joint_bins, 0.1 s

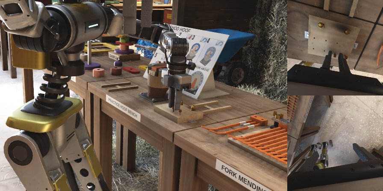R joints -5 126 27 94 -51 104 -161, 352 -381 383, 0 0 -100, 0 -100 0, 110. L joints 68 50 -80 123 -106 91 -62, 351 171 47, 0 0 -100, 72 -69 0, 22. Torso joints 426. Base. Camera 519 -1034 452, -22 93 -29, 97 24 4

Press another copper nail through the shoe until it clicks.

128 128 128 128 128 128 128 255 128 128 128 128 128 128 128 51 128 128 128 128
